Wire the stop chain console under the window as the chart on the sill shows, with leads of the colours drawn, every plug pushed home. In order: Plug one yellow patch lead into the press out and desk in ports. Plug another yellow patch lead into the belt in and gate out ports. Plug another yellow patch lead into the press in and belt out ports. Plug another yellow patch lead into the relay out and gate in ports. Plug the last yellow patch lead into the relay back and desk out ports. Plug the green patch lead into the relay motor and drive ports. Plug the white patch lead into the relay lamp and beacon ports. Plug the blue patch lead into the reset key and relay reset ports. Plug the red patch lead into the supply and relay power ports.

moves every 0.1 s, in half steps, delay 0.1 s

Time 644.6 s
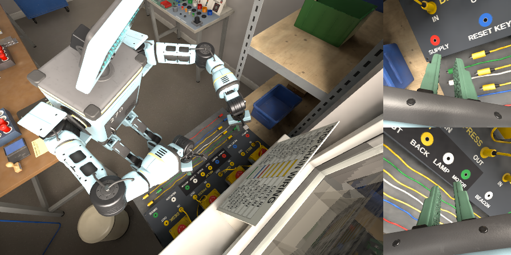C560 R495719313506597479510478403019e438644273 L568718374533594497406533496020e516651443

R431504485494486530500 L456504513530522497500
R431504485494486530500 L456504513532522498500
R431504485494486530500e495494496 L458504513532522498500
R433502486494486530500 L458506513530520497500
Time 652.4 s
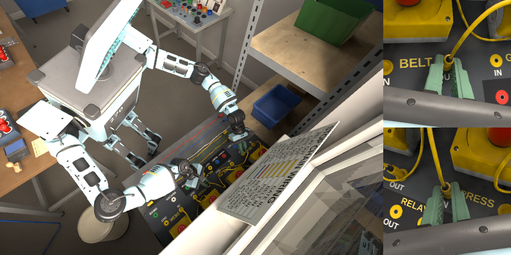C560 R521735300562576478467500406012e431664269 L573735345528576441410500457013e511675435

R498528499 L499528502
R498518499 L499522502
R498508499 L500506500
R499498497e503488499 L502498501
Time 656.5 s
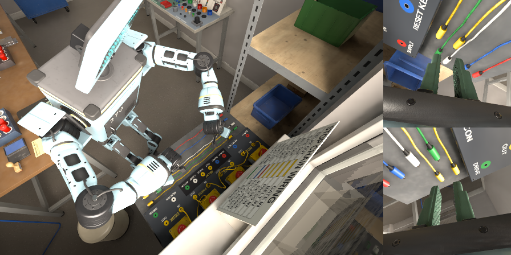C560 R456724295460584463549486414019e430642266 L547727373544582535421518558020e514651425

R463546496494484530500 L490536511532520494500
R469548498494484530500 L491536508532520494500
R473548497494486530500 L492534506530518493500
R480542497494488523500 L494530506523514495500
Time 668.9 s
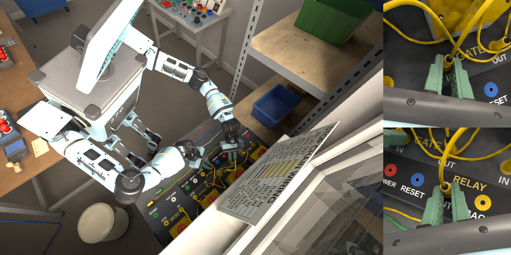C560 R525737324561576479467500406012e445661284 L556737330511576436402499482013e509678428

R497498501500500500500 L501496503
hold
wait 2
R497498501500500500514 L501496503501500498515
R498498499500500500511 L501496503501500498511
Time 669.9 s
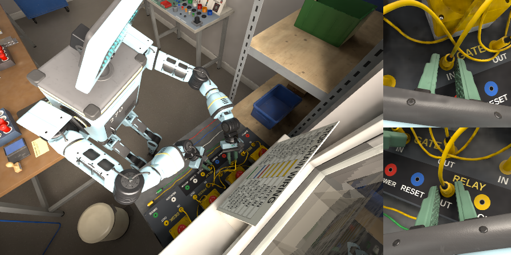C560 R524737324561576479467500406023e445661284 L556736330512576436402501482024e509677429

R477456507497494514500 L497478514514506496500
R470448507494488523500 L498472518522512492500
R464448507494484530500e502438494 L499470521529516489500
R459450503493484534500 L497470522534518488500
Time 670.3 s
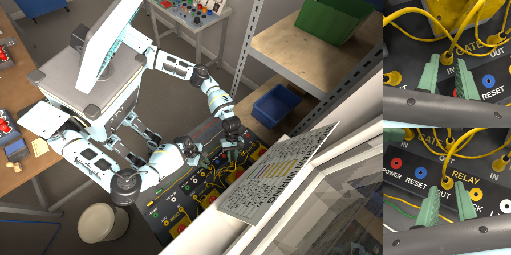C560 R520729325554582480472495404023e445654282 L555732333512582443401505487024e511672429

R451454494492484535485 L495468522533518490485
R446466484495484534500 L497470522533516490500
R443478475495484534500 L496472524531516489500
R444490465493484534500 L496474526532516487500
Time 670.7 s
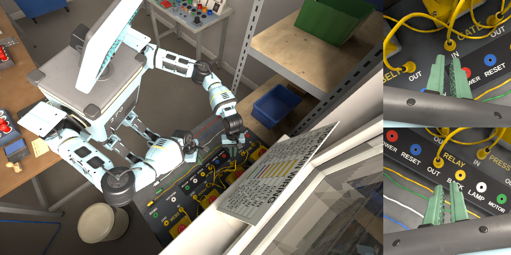C560 R510720325535592481486485402007e443643279 L555725338513592463401515502007e513663426

R445498463492482535500 L497476528534516488500
R446502459492484535500 L496478530533518490500
R446504459493484534500e486488485 L496484532531518489500e502468488
R445504456493484534500e487488487 L494490536531516489500
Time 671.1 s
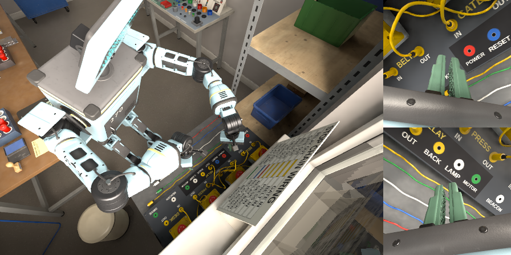C560 R498718317514597480503479402007e440640275 L554720344518597483404521519007e513657422

R444504458493484534500 L492494537534516488500
R446502459493484534500 L494498538534516488500
R446506459495484534500 L494506536533518490500
R446504459493484534500 L495508534531516489500
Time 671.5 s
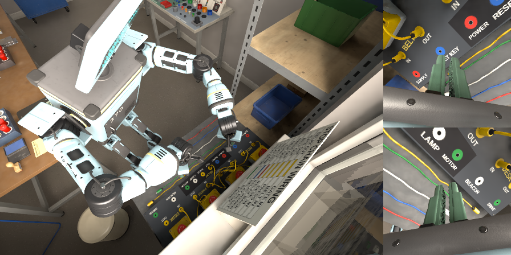C560 R486719308493597476521478405007e437638272 L552719352526597504409523536007e513652421

R446504459493484534500 L494514532531516489500
R446504461493484534500 L494518532532516487500
R447506461493484534500e500498500 L494522530534516488500
R449512462493484534500 L496526526533516490500
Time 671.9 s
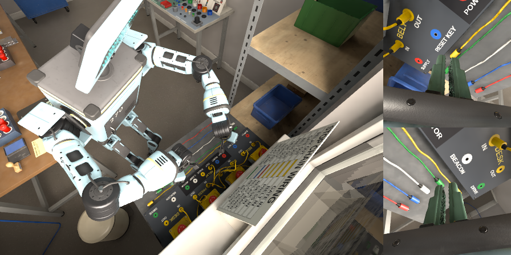C560 R474720299472591470537481409007e435639270 L551721359536591522417520552007e512651418

R449520464493482534500 L497528522531518489500
R452532467493484534500 L496530518531518489500
R457540471493484534500 L497534516534516488500
R461548477493484534500 L497534514532516487500e482522460
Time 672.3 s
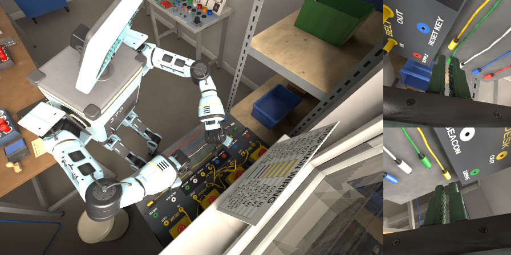C560 R463724291455581461552488416007e436642271 L551727364546580537426512566007e510654412

R466548480494484532500 L499532510529516489500e480520464
R475542485494486525500 L499526508524514491500
R484530491496490518500 L498520506517510493500
R492516497 L499510502509504497500
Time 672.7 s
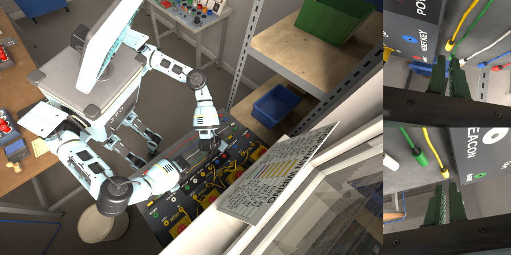C560 R456734287443567452563498422007e439651275 L550734366557567548434502575007e506659405

L500502500
R500500500
R500500500500500500500
R495508496 L505510504
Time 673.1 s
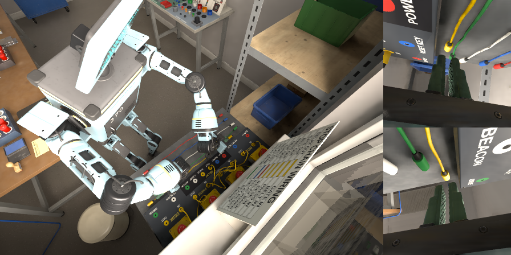C560 R455736287442564450565500424007e440653276 L550735366559564549436500577007e505660404

R482530490 L516532516
R475544485 L520546521499498502500
R484538491 L513540513
R497526497500498500500 L504524501
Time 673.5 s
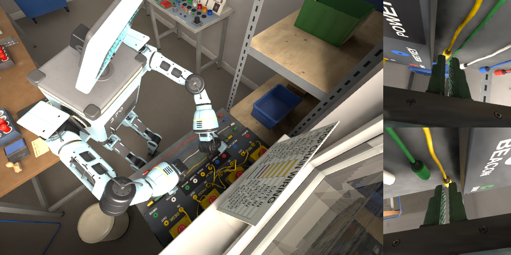C560 R452742285442564450565500424007e439656275 L553741369558564550435500576007e505664404

R499514502 L498512499
R500506500 L500506500
hold
hold
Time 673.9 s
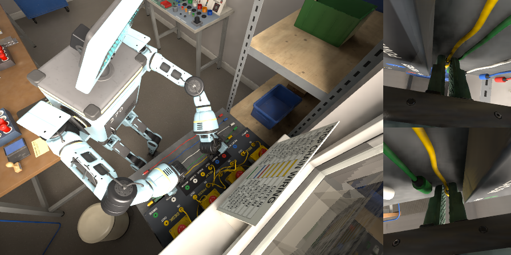C560 R451745284442564450565500424007e439659275 L553745369558564550435500576007e504667404

R500502500500500500493 L498500499500500500493
hold
hold
R497500503e504494501 L499498504
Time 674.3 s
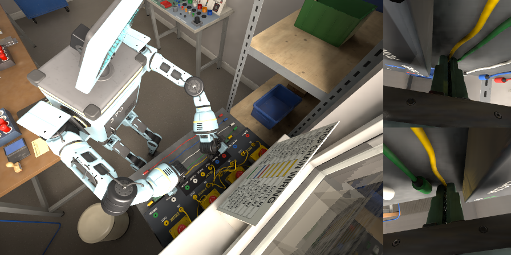C560 R452745284442564450565500424002e439659276 L553745369558564550435500576002e504667404

R491498508 L493498508
R491498509 L493498508
R496500507500500500514 L496498507500500500521
R499502504500500500507 L495500509
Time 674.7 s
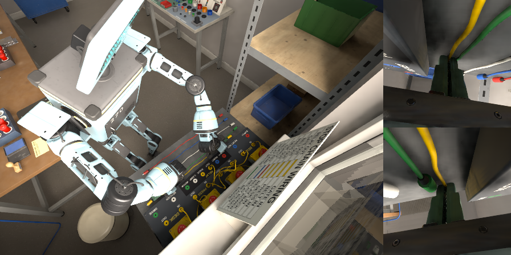C560 R450745286442564450565500424002e439658276 L552745371558564550435500576002e505666405

R500502500500500500508 L492502510
R502494501 L492496506
R503486503500500500507 L494486500500500500497
R509476505 L497476489e501480492
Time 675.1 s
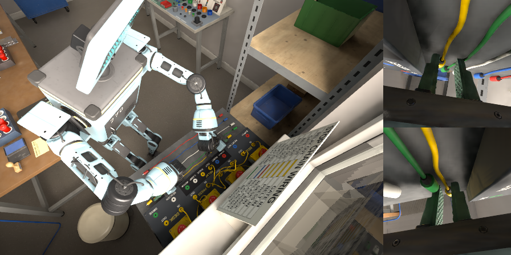C560 R450745286442564450565500424013e439658276 L551744372558564550435500576023e506666407

R513470504 L503472480
R510476501 L502478482
L501490492
R500500500
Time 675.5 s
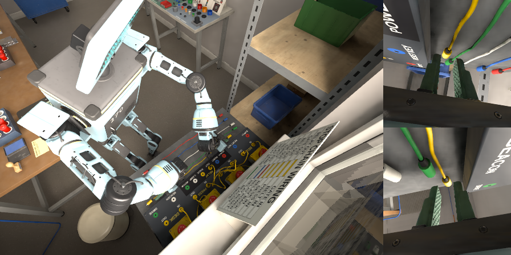C560 R452739287442564450566500424020e440655276 L551739369558564549435500576020e506662405

hold
hold
R488506492502500501500 L511506510
R474512483502498501500 L525514521501504498500
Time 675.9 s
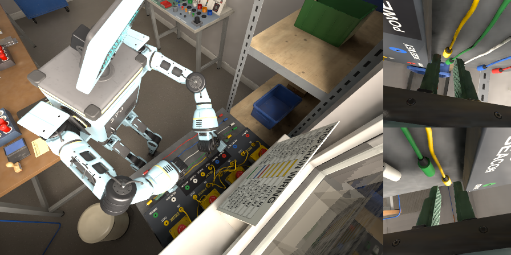C560 R452739287442564450566500424020e440655276 L551739369558565549435500576020e506662405

R468520477 L531520527
R472522476 L529522527
R479522480 L522522518
R489518488 L512520508
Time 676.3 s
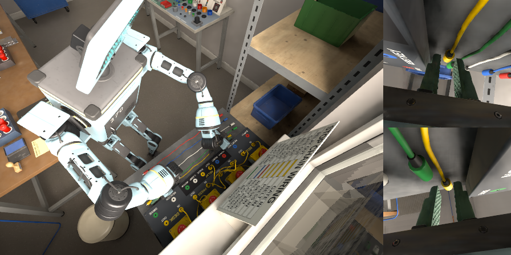C560 R446744282442564450566501425020e436656272 L557743375559564549436500577020e507664408

R495512496 L505512504
hold
hold
R498504499502500501479 L502502501500500500480
hold
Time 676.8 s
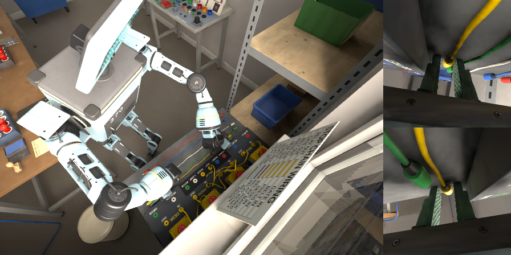C560 R445745281443564449566500425020e435657271 L558745375560564548437501577020e507666409

hold
hold
hold
hold
R499492502503506492500e494482492 L494486494492496504500
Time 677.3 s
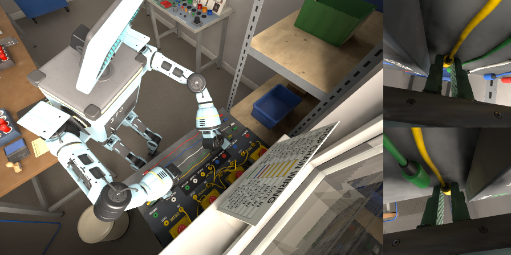C560 R445745281443564449566500425012e435657271 L558745375560564548437501577013e507666409

R506478502504510482500 L487468487483490507500
R512460502504514474500 L482446479473486510500
R514450503508516469500 L475438475470484513500
R514448503509518467500 L474434470468482513500
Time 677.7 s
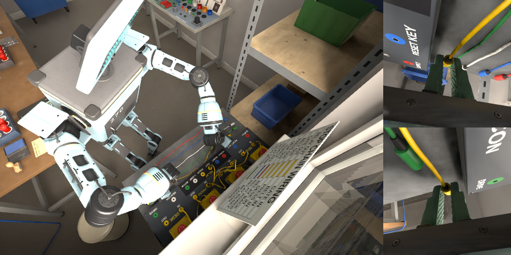C560 R447739281449574456560493420012e432651267 L555737372553574543431508572013e510660412

R516448501507518466500 L475436468468482513500
R517448499507518466500 L473438466468482513500
R518448497507518466500 L473442461468482513500
R517452493506518468500e446464473 L469450454468482513500
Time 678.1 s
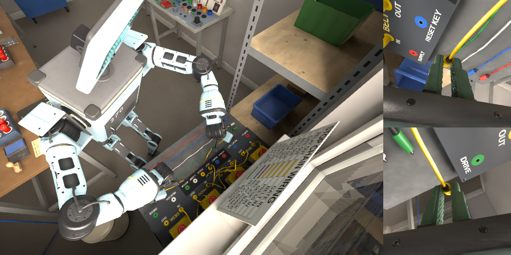C560 R450728281465587466546484412012e420642259 L549723365540587529421517559013e513652419

R520452490507518466500 L469454448467482510500
R522454484507516466500 L468462443469482511500
R524458478507516466500 L468468439468482513500
R524464472506518468500 L467478434466484512500
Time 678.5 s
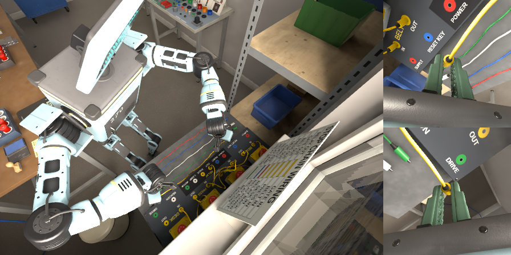C560 R455718279484595474529479407012e407635253 L542714353530595512412522543013e514649421

R526468466506518468500 L468484432466484512500e497502491
R527474463507518466500 L468488430466482512500
R527480458506518464500 L469488429466482512500
R525486456505516466500 L466494432468484513500
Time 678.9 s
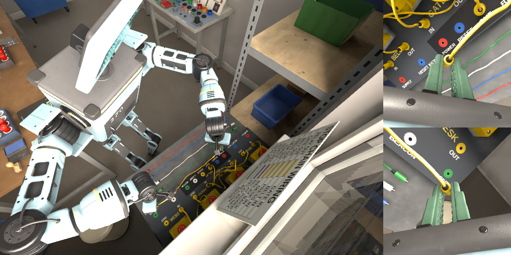C560 R460711271504598480511479403012e394634249 L535710338521597492406522526013e513649419

R528488454507516466500 L466492430466484512500
R528496454507518466500 L468492430466482512500
R528504454507518466500 L468496430466482512500e495518490
R523518463505516466500 L466500430467484510500e494520487
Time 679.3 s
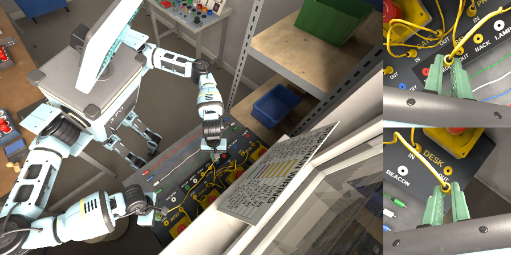C560 R466709262526595482493483402012e382638247 L528708323514595471402517508013e512654416

R515534473505516466500 L465512436468484513500e493530489
R509546486508518465500 L466532455468482513500
R504552493508518465500 L472554476466482512500
R502554501507518466500e477528501 L475568498465482511500
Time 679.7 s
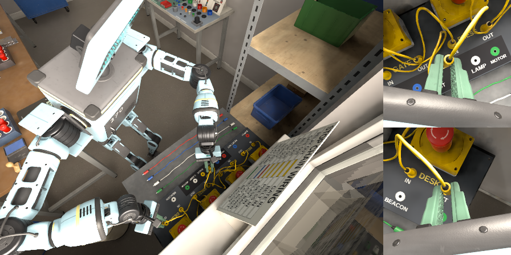C560 R469717256547586481477492403012e374644246 L521713311511586451401509492013e510660414

R501554504506516468500 L477570513469484511500
R501552504505510478500 L478568522480490508500
R499546502501504490500 L480558521491496503500
R499528502 L487534513
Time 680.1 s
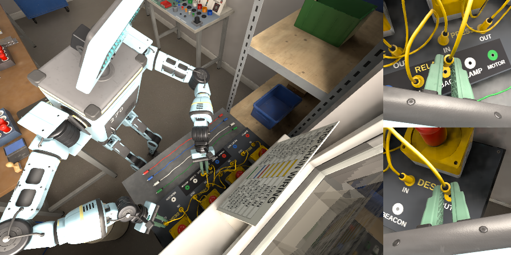C560 R470728256560577479467500406012e371651247 L516728314511577437402500482013e510675425

hold
hold
R497506501 L499510504
R496514501 L498518506
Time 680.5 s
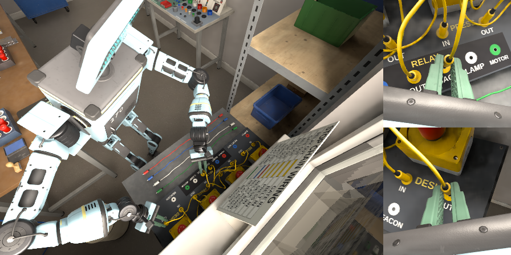C560 R469731257561576479467500406012e371652247 L515730315512576436402500482013e509678427

R496516501 L501520504
R497516501 L502516501
R500518500 L500518500
R500520500 L500520500
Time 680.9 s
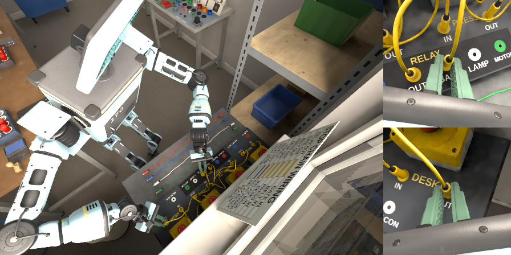C560 R469734257561576479467500406012e372654247 L515734316511576436402500482013e508680427

R498524499 L501524503
R498528499 L501528503e497506497
R498526499 L501528503
R498518499503500503500 L501520503
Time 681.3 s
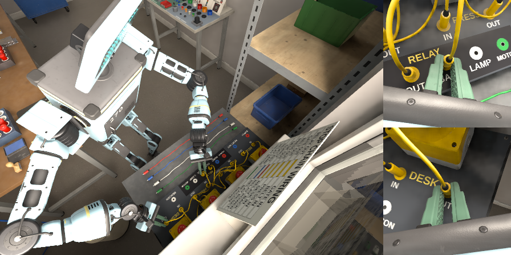C560 R469737257562575478467500406012e373655247 L515737316512575435402500482013e507681427

R498508499 L502508501
R500498500 L502498501
R500496500 L502496501
hold
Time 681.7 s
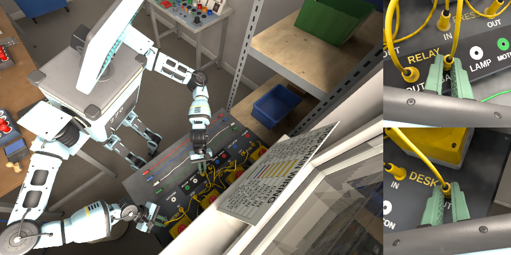C560 R469737257561576479467501406012e373655247 L515737316511576436402499482013e508681427

hold
R500496500500500500515 L502496501501500498515
R498496499500500500512 L502496501500500500511
L499498502500500500500
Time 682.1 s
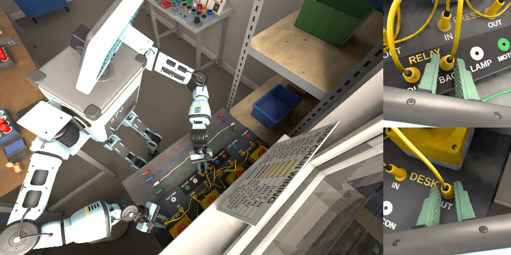C560 R469736257561577479467501406027e373655247 L515736316512576436402500482027e508680426

hold
R496494501499498504500 L498490506503502499500
R488482504497496508500 L496472518507504498500
R481468506495492515500 L497456528515508494500
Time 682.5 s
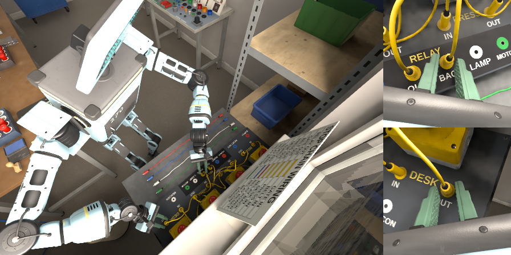C560 R468735257560578480468500405024e372654247 L515735317511577437401501483024e508680427

R477464507494488525500e499464497 L496448537524512491500
R476460509494484532500 L499446542531516489500
R475460511495484534500 L506452546533518490500e518432497
R475462517495484534496 L516458552533518490496
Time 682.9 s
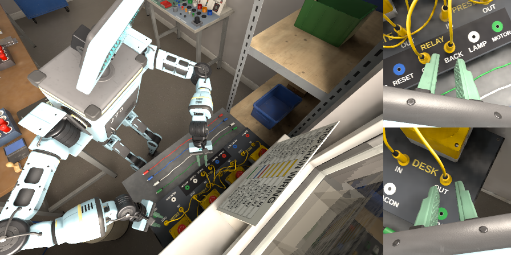C560 R463727259547586481478491403024e371648247 L514724325512586451401510493024e512670428

R480464523493482534500 L530470556533516490500
R484470530492482535500 L538484557534516488500
R489476539492484535500 L545494555534518488500
R496486543493484534500 L547500554533518490500
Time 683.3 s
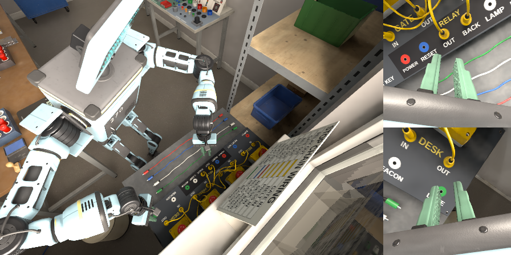C560 R459720264526595482494483402020e376642247 L521718337515595471402518509020e515659429

R504494546493482534500 L547504554533516490500
R505498548495484534500 L548502552532516487500e501474492
R507502549495484534500 L548504552532516487500e501476492
R510506547493484534500 L548502552532516487500e500480494
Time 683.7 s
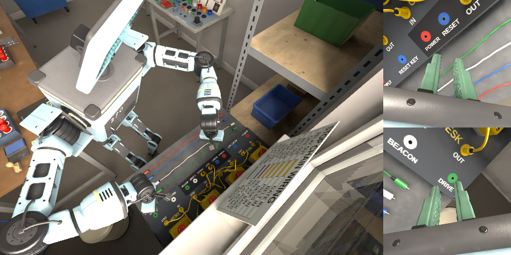C560 R459718274504598479511479403020e393637248 L531718348520598492406522526020e515654429

R510506546493484534500 L546506551533516490500e499486491
R510504547493482534500 L549502550534518488500
R508508547493482534500 L550504552534518488500
R508512545494484532500 L548504552532516487500
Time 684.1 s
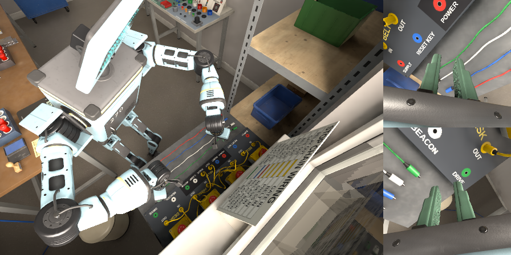C560 R461720285483595473529479407020e413635255 L541719359529595512412521543020e515650427

R508516545494484532500 L548504552531516489500
R505524542493484534500 L546510551531516489500
R504530537493484534500 L544518551532516487500
R503534530496484532500 L539528547532518487500e497506489
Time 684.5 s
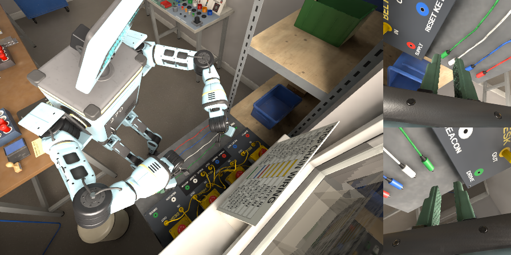C560 R463724294464587466544483412020e430638266 L552721371539587530420516557020e515649426

R500540525496482532500 L536538544532518487500e496514482
R500544519493482534500 L532546538532516487500e493526477
R499544516491482533500 L525556532532516487500e489536471
R497542514494484530500 L518554527529516489500
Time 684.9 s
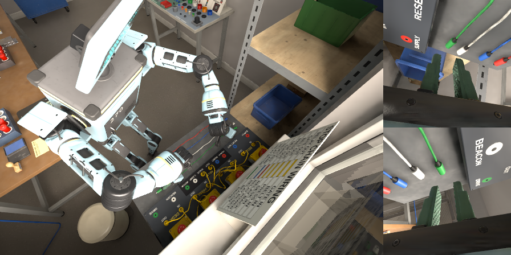C560 R463732299449574457558493419020e442647278 L559730379551574543429508570020e514653422

R499534510496488524500 L515544520524514491500
R498524506497492516500 L508530513516508495500
R499510502 L503512505
L500502500
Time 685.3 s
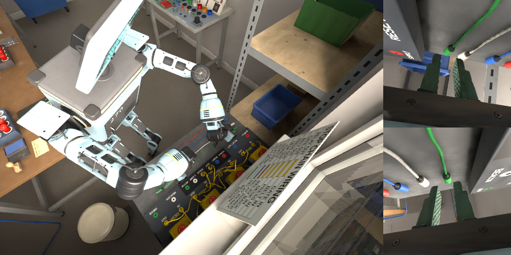C560 R463739301442564450565500424020e448657288 L562738383558564550435500576020e511660417

R500500500
hold
R497502497500502500500 L503502503500506500500
R492506491500504500500 L505508510500514500500
R489510490500506500500 L509512516500520500500
